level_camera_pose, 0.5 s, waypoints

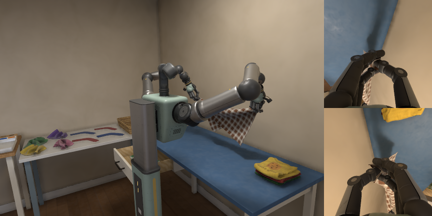R 608 319 1338, 24 88 41, -84 40 -37, 0, tips 0 -2 141, 23 -3 141, 0 14 148, -23 2 143. L 296 319 1857, 48 88 1, 72 -40 56, 0, tips 0 -2 140, 23 6 141, 0 -13 149, -23 4 142. Base. Camera 1559, -1 21 98, 100 5 0
R652580585524588541416540463000t500500500i500500500m500500500r500500500 L574580714548588501572460556000t500500500i500500500m500500500r500500500 B500500500

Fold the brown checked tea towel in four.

R660588586524588541416541463000t500513492m500482493r500497499 L582588715548588502572459556000t500488493m500519492r500502499
